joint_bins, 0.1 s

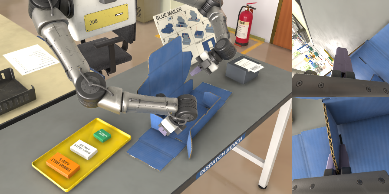R joints 56 7 -76 61 77 -105 41, 482 -29 843, -51 -11 -85, -22 97 0, 2. L joints 28 65 -54 109 111 -80 -36, 328 279 908, -44 -61 -66, 73 18 -66, 0. Torso joints 401. Base. Camera 1162 -639 1648, -65 50 -58, 62 78 -2

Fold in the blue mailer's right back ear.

128 128 128 128 128 128 128 0 124 127 126 128 125 132 127 0 128 128 128 128
